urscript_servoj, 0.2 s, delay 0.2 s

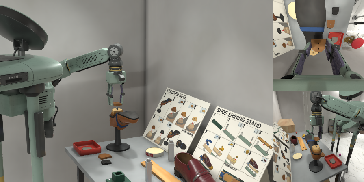R joints -51 111 65 100 63 109 56, 659 -33 253, -1 -1 -100, -91 42 0, 43. Torso joints 605. Camera -824 -1414 731, 75 63 -21, 64 -76 0
servoj([-0.8925, 1.9410, 1.1346, 1.7482, 1.0943, 1.8994, 0.9817])
rq_move(163)
set_torso([0.605])

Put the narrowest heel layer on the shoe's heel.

servoj([-0.8879, 1.9176, 1.1884, 1.6478, 1.1738, 1.8976, 1.1081])
rq_move(181)
